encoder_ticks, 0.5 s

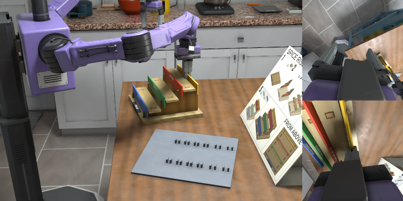R joints 106 43 77 85 -44 -108 -9, 568 -228 133, 0 1 -100, 99 -11 0, 4. L joints 126 29 60 72 87 110 -151, 585 193 241, 0 0 -100, 50 -87 0, 94. Torso joints 692. Base. Camera -86 -1545 689, 32 85 -41, 93 -36 -2
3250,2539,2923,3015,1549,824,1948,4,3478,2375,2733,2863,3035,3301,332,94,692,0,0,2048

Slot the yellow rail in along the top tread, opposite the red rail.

3249,2539,2922,3013,1548,825,1946,21,3478,2375,2733,2863,3035,3301,332,94,692,0,0,2048
